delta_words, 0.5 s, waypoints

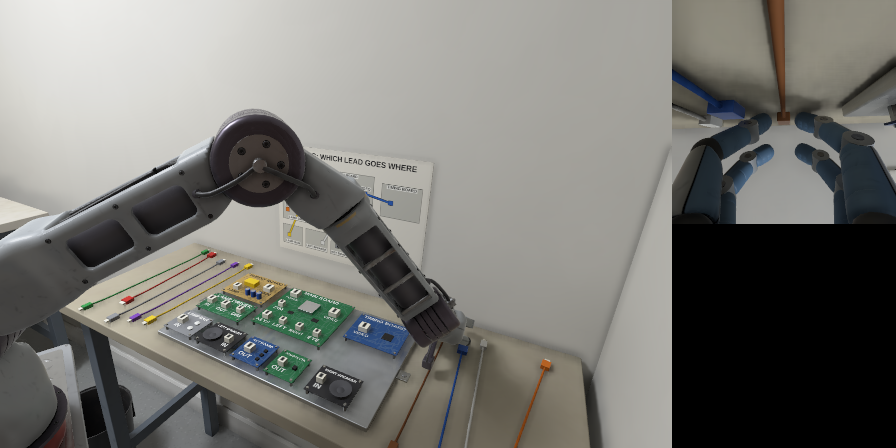R 263 504 710, 40 58 71, -87 0 49, 22, tips 18 -19 147, 18 19 146, -18 19 147, -18 -19 147. Base. Camera 531, 1 35 94, 100 -3 0

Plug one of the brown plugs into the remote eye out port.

R down 1 close 12t500508500i500494500m500493500r500507500 B500500500
